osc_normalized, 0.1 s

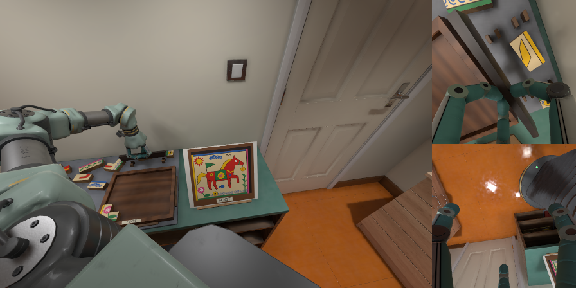R 266 -382 1098, 0 0 -100, 0 100 0, 142, tips 0 -82 147, 71 41 147, -71 41 147. L 359 628 851, 0 0 -100, 76 65 0, 8, tips 0 18 132, 8 -5 131, -7 -5 131. Base. Camera 95 44 1419, 63 39 -68, 52 -85 0

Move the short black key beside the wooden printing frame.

[-0.002, 0.000, 0.001, 0.000, 0.000, 0.000, -1.00, 0.000, 0.000, 0.000, 0.000, 0.000, 0.000, 0.000, 0.000, 0.000, -0.008, -0.005, 0.002, 0.000, 0.000, 0.000, 1.00, 0.000, 0.000, 0.000, 0.000, 0.000, 0.000, 0.000, 0.000, 0.000, 0.000, 0.000, 0.000]
